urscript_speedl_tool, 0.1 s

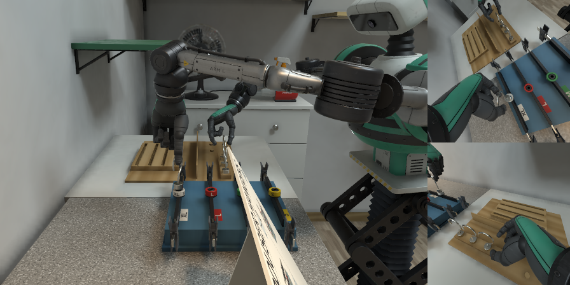R 33 346 1117, 9 82 -57, -99 0 -16, 20, tips 15 22 124, 15 71 125, 7 44 74, -10 40 66, -21 39 60. L -72 269 735, 4 94 -35, 13 -35 -93, 10, tips 15 -29 124, 15 -64 126, 6 -44 74, -10 -40 66, -22 -39 59. Base. Camera 421, 1 30 95, 100 -2 0

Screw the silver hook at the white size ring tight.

speedl(in_tool([0.000, 0.000, 0.000, 0.00, 0.00, 0.00]), a=5) # right
rq_move(203) # right
set_thumb([0.000, 0.000, 0.000]) # right
set_index([0.000, 0.000, 0.000]) # right
set_middle([0.000, 0.000, 0.000]) # right
set_ring([0.000, 0.000, 0.000]) # right
set_little([0.000, 0.000, 0.000]) # right
speedl(in_tool([0.000, 0.000, 0.000, 0.00, -0.71, 1.82]), a=5) # left
rq_move(232) # left
set_thumb([0.000, 0.000, 0.000]) # left
set_index([0.000, 0.000, 0.000]) # left
set_middle([0.000, 0.000, 0.000]) # left
set_ring([0.000, 0.000, 0.000]) # left
set_little([0.000, 0.000, 0.000]) # left
set_base([0.000, 0.000, 0.00])
